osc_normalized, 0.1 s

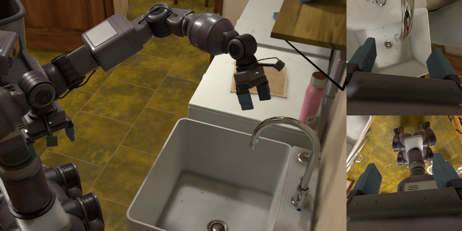R 457 48 1272, 0 0 -100, 0 -100 0, 94. L 598 653 1228, 57 -6 -82, 21 -95 21, 94. Camera 1263 -125 2029, -62 43 -66, 57 82 0

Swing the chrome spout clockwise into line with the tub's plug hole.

[0.000, 0.000, 0.000, 0.000, 0.000, 0.000, -1.00, -0.023, 0.004, 0.032, 0.000, 0.000, 0.000, -0.99]
